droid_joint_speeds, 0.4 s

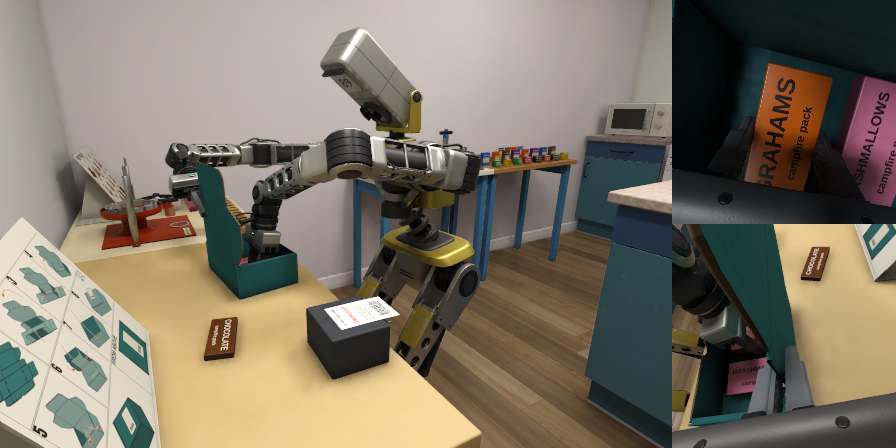R joints 88 49 -83 69 138 -81 -75, 525 -192 172, -6 79 -61, 100 6 -2, 5. L joints 104 -2 -116 85 -87 64 -93, 449 -64 21, 22 1 -98, 1 -100 0, 53. Torso joints 305. Base. Camera 783 815 432, -53 -80 -29, -83 56 -2

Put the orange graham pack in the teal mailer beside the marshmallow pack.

[0.00, 0.00, 0.00, 0.00, 0.00, 0.00, 0.00, 1.00, -0.02, 0.00, -0.01, -0.01, -0.01, -0.01, 0.00, 0.53, 0.000, 0.000, 0.000, 0.000]
